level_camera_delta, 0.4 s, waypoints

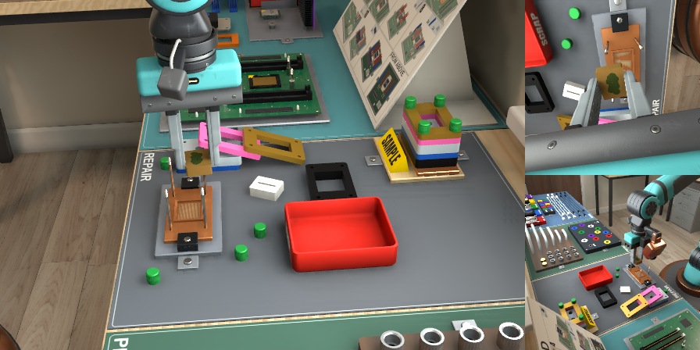R -90 406 671, 0 100 0, -99 0 -17, 29. Camera 506, -2 55 84, 100 3 0

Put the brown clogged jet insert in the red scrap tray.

R653511456501459500490
